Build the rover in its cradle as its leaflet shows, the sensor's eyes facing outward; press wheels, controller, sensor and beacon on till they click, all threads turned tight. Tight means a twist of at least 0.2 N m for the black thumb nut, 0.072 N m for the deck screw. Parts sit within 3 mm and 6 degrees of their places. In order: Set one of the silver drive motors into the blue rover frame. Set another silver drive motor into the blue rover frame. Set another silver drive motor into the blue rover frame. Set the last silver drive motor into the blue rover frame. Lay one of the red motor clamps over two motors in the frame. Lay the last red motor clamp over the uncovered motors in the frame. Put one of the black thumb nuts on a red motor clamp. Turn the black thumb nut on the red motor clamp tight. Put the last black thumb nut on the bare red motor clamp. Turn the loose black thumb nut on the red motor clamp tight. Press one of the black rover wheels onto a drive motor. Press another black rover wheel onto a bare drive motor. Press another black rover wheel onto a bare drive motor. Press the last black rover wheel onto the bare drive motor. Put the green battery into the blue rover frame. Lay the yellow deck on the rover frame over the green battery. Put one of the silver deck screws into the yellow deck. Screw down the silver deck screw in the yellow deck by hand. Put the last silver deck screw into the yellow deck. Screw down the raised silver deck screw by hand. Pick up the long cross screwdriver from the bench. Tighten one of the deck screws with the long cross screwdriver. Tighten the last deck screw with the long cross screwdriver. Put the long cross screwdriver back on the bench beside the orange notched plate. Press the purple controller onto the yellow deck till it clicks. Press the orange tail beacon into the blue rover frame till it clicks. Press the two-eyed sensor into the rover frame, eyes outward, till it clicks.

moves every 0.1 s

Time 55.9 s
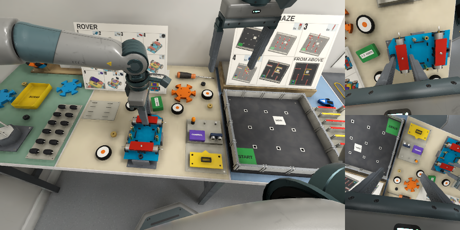C553 R547576352500600499400500492095e627517328 L477625341499600501493501400041e401533314

R496555554501533500460e485519519 L474470504
R496557554501534500460e483520520 L461469506
R496557555501534500484e480522522 L448468509
R496557556501534499500 L441467510
R496557556502534499500 L437466512
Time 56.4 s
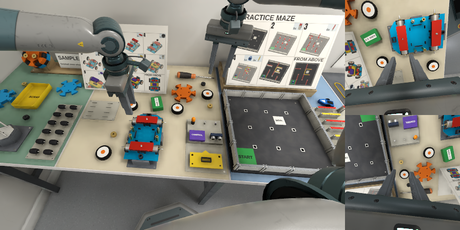C553 R545599374500600498408500539040e621525336 L462613344500600501493501400041e389526306

R497557556502534500500 L436467512e461486468
R497557556502534500500 L435467512
R497556556502534500500 L435467512
R497553553501533500500e464526523 L435466512
R497549549502530500500 L436467512
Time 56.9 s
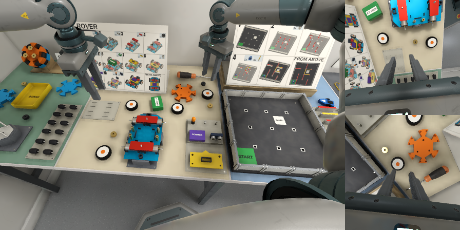C553 R544622397500600499436501577040e609536346 L436599350500600501493501400041e374521292

R497538538502524500500 L438468511
R498527527502517500500 L444471510
R498514515 L456477507
L469483505
L482490502
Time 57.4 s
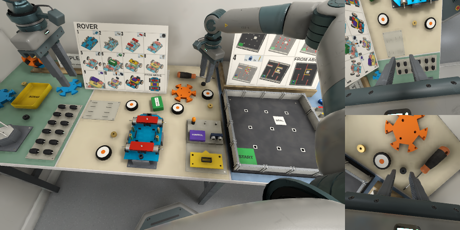C553 R543633408500600500455500589040e601542350 L415589353500600500493500400041e366519283

hold
hold
hold
R500499499500501500500
hold
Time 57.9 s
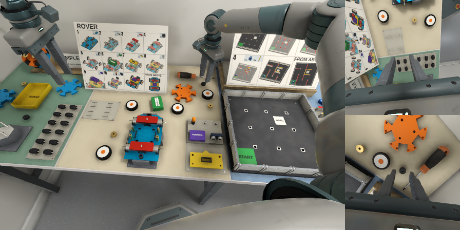C553 R543633408500600500456500590040e601542350 L413588354500600500494500400041e366519283

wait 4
R500498498
hold
hold
hold
R500501499
R500505499
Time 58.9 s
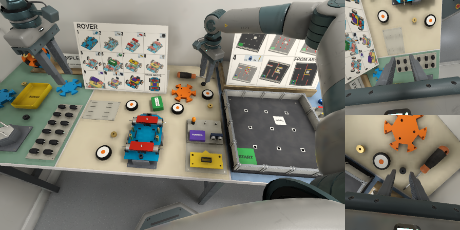C553 R543633408500600500456500590040e601542350 L413588354500600501494500400041e366519283

R500512500
R500518500500499500500
R500521500
R501520500
R501515499
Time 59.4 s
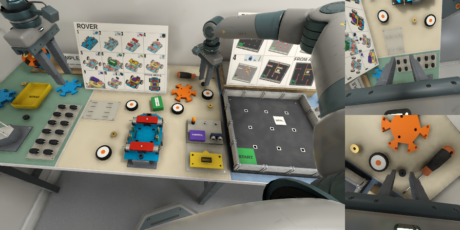C553 R543640408500600500455500589040e600545350 L413588354500600500494500400041e366519283

R500511499
hold
hold
L500499499
R500499499501500500460
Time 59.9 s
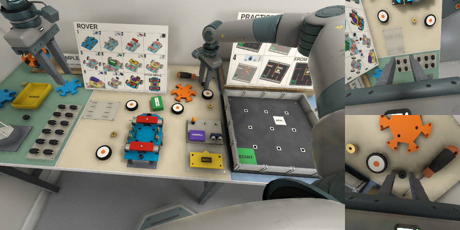C553 R543643408500600500455500589040e600547350 L413588354500600501494500400041e366519283

hold
hold
hold
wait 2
R500496498
R500493498
